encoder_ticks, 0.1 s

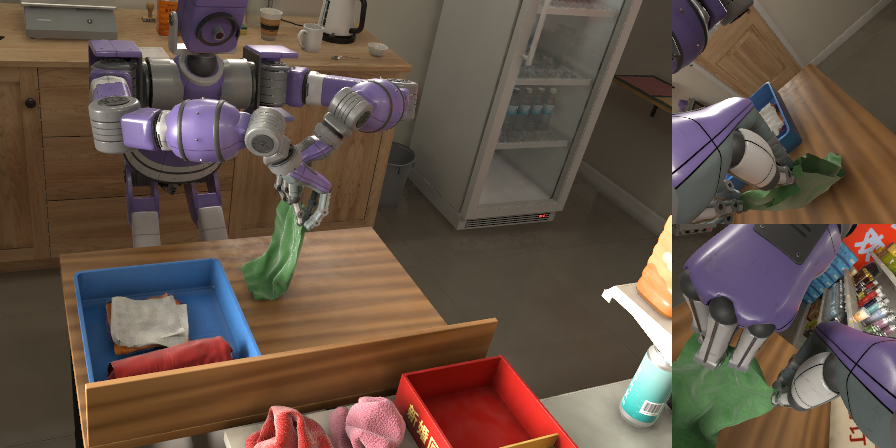R joints 130 12 -83 73 108 -65 -31, 551 112 200, 8 0 -100, 1 100 0, 0, tips 15 40 125, 19 53 126, 4 49 126, -13 47 122. L joints 133 57 -85 111 118 -67 -39, 460 116 201, 10 -1 -99, 1 100 -1, 0, tips 12 -37 125, 17 -50 125, 4 -52 126, -12 -47 122. Torso joints 334. Base. Camera 1634 -404 927, -75 41 -52, 39 91 16
3531,2183,1102,2880,3282,1304,1698,0,15,40,125,19,53,126,4,49,126,-13,47,122,3565,2694,1082,3312,3394,1282,1604,0,12,-37,125,17,-50,125,4,-52,126,-12,-47,122,334,0,0,2048

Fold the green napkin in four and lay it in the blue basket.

3517,2149,1095,2857,3265,1322,1704,0,17,63,116,19,38,121,5,41,122,-13,47,121,3542,2728,1083,3316,3393,1278,1566,0,17,-63,115,19,-36,120,5,-44,122,-12,-47,122,334,0,0,2048
